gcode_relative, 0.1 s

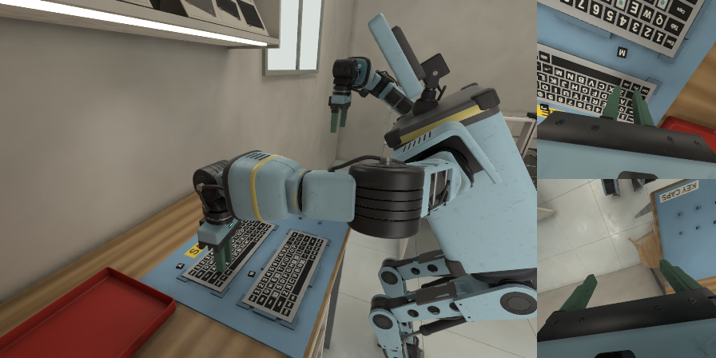R 424 -81 251, 0 0 -100, 0 100 0, 110. L 472 574 44, -2 -1 -100, -21 98 0, 22. Base. Camera 145 928 462, 47 -79 -40, -86 -51 1

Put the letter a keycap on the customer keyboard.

T2 G91 G1 X21.8 Y7.5 Z-2.9 A0.0 B-0.1 C1.2 S21.8
